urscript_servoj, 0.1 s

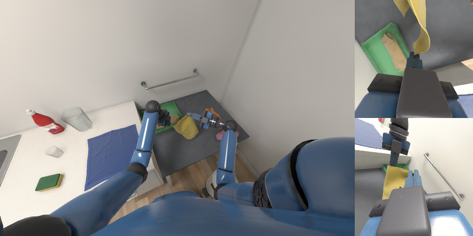R joints 22 0 115 76 -79 -111, 531 -171 1091, 61 78 -13, 58 -33 74, 3. L joints -21 26 93 15 -104 -88, 565 -34 982, 14 -32 -94, -89 37 -26, 2. Torso joints 717. Base. Head -10 52. Camera 104 -13 1635, 60 -11 -79, -17 -98 0
servoj([0.3898, 0.0009, 2.0128, 1.3307, -1.3847, -1.9364]) # right
rq_move(248) # right
servoj([-0.3749, 0.4521, 1.6242, 0.2540, -1.8101, -1.5302]) # left
rq_move(250) # left
set_torso([0.717])
set_base([0.000, 0.000, 0.0000])
set_head([-0.1758, 0.9092])

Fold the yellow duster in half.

servoj([0.3695, -0.0199, 2.0428, 1.2598, -1.3263, -1.8115]) # right
rq_move(244) # right
servoj([-0.3947, 0.4234, 1.6889, 0.1739, -1.7997, -1.4711]) # left
rq_move(246) # left
set_base([0.000, 0.000, -0.0001])
